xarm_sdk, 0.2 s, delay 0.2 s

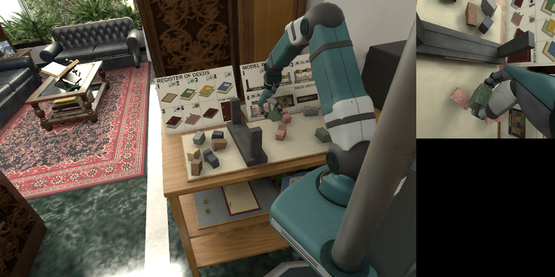R 541 -218 130, -37 -37 -85, 79 36 -50, 47, tips 15 13 124, 23 75 125, 7 76 125. Base. Camera -159 495 733, 72 -37 -59, -52 -85 -11
arm.set_servo_cartesian([540.9, -218.2, 130.3, -149.7, 8.8, 120.0])
arm.set_gripper_position(418)
arm.move_thumb(15.4, 13.2, 124.3)
arm.move_index(23.5, 74.8, 125.5)
arm.move_middle(6.7, 75.9, 125.0)
base.move(0.0, 0.0, 0.0)

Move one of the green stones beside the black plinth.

arm.set_servo_cartesian([557.0, -176.1, 104.5, -170.5, 5.9, 81.1])
arm.set_gripper_position(289)
arm.move_thumb(16.1, 27.4, 122.4)
arm.move_index(22.6, 66.2, 124.2)
arm.move_middle(6.5, 68.4, 123.2)
base.move(0.1, 0.0, 0.0)
